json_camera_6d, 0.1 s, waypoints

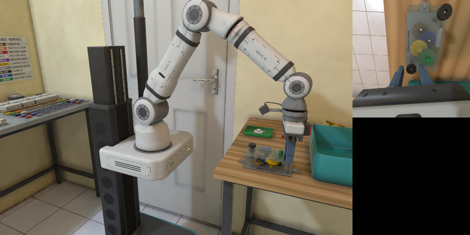R 354 121 780, 1 95 30, 31 -29 91, 36. Base. Camera 1236, -2 -96 -29
{"arm": {"position": [0.354, 0.121, 0.780], "rotation": [-0.950, -0.080, 0.303, 0.313, -0.288, 0.905], "gripper": 0.036}, "base": [0.000, 0.000, 0.000]}

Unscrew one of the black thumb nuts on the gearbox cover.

{"arm": {"position": [0.354, 0.120, 0.779], "rotation": [-0.950, -0.079, 0.302, 0.311, -0.288, 0.906], "gripper": 0.000}, "base": [0.000, 0.000, 0.000]}
